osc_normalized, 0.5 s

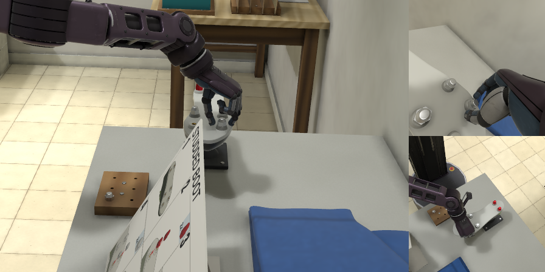R 639 -141 966, 0 0 -100, 100 1 0, 14, tips 12 21 104, 13 57 105, 5 37 62, -8 34 55, -18 33 50. Base. Camera 583 -1344 1499, 2 90 -43, 100 0 4

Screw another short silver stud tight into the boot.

[0.003, 0.001, 0.002, -0.006, -0.009, 0.352, 0.64, 0.000, 0.000, 0.000, 0.000, 0.000, 0.000, 0.002, -0.007, 0.009, 0.000, 0.000, 0.000, 0.000, 0.000, 0.000, 0.000, 0.000, 0.000]
